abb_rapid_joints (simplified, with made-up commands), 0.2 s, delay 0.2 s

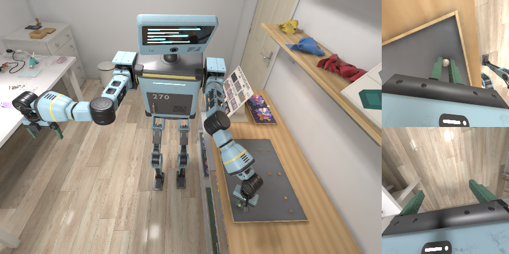R joints 108 -2 85 98 91 95 84, 376 -580 227, 0 0 -100, 0 100 0, 110. L joints 104 -7 122 50 -107 -62 109, 603 394 24, 0 0 -100, -50 -86 0, 17. Torso joints 460. Base. Camera 1035 61 969, -72 6 -69, 1 100 8
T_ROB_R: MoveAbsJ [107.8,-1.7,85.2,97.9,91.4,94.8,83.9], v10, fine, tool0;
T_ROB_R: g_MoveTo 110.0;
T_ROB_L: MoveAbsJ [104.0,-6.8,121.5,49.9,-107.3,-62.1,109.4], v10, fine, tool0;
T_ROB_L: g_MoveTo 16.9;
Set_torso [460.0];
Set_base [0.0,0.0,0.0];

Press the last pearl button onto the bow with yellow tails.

T_ROB_R: MoveAbsJ [107.9,-1.6,85.2,97.9,91.4,94.8,83.9], v10, fine, tool0;
T_ROB_L: MoveAbsJ [105.7,-7.7,121.0,52.1,-107.1,-63.1,108.4], v80, fine, tool0;
T_ROB_L: g_MoveTo 0.0;
